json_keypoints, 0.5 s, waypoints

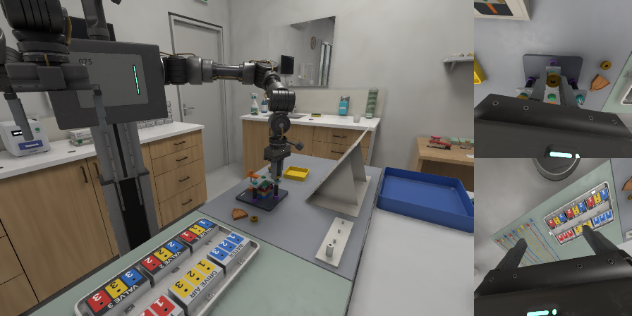R 459 -140 387, 0 0 -100, 0 100 0, 110. L 468 463 114, 0 0 -100, 11 -99 0, 25. Camera 1003 -117 465, -76 55 -33, 60 80 -3
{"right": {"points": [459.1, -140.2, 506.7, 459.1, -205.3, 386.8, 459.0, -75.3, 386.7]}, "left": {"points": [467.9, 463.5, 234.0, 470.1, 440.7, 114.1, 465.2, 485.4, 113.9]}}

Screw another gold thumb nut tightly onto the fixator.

{"right": {"points": [459.5, -140.4, 506.8, 459.6, -205.5, 386.9, 459.4, -75.5, 386.8]}, "left": {"points": [469.4, 463.0, 233.6, 460.2, 457.9, 113.7, 477.4, 468.1, 113.6]}}
